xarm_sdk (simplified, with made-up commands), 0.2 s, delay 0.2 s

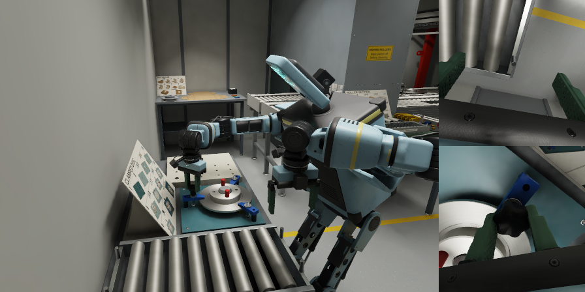R 594 -150 83, 0 0 -100, 55 -83 0, 37. L 438 279 199, 0 0 -100, -97 23 0, 110. Base. Camera 886 806 622, -37 -86 -34, -92 40 -1
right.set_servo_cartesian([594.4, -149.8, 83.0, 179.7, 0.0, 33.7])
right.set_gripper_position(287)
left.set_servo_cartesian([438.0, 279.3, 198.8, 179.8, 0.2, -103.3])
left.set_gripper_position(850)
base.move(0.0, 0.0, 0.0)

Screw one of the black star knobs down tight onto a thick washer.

right.set_servo_cartesian([594.9, -149.3, 80.1, 179.7, -0.1, 22.7])
right.set_gripper_position(185)
left.set_servo_cartesian([438.2, 279.3, 198.5, 179.8, 0.2, -103.3])
base.move(0.0, -0.1, 0.0)
